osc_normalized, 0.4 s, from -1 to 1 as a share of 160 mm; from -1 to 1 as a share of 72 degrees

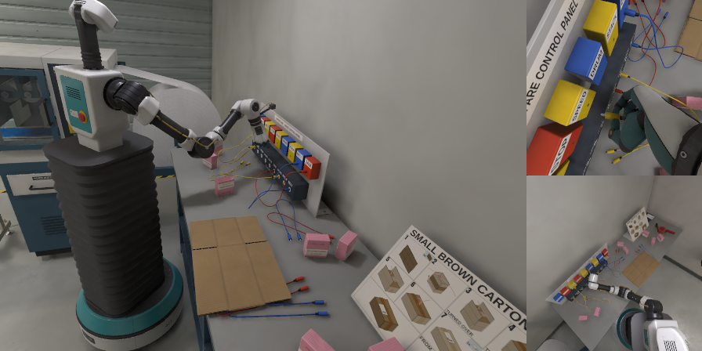R 559 -480 206, 69 11 -72, -50 -65 -58, 0, tips 14 36 105, 19 56 108, 7 43 66, -10 41 58, -20 38 54. Base. Camera -700 -1125 764, 79 40 -47, 50 -86 9

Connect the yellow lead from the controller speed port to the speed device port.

[0.071, -0.041, -0.051, 0.183, 0.021, -0.043, 0.99, 0.000, 0.000, 0.000, 0.000, 0.000, 0.000, 0.000, 0.000, 0.000, 0.000, 0.000, 0.000, 0.000, 0.000, 0.000, 0.000, 0.000, 0.000]
